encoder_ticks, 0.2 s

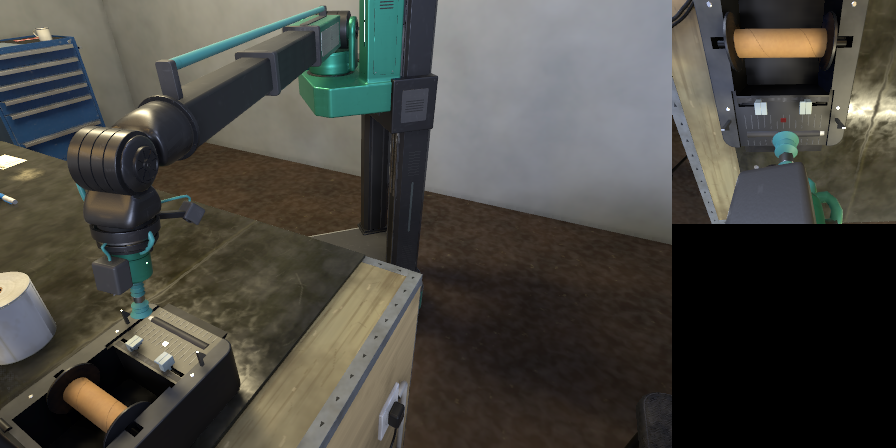R joints -64 91 301 294 -3 -81 6, 549 988 150, 12 12 -98, 85 -53 4, 40. Torso joints 680. Camera 398 1400 504, -20 -82 -54, -97 26 -3
1323,3078,301,294,2012,1126,2116,40,680

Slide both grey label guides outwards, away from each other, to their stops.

1325,3061,304,298,2012,1144,2115,40,680
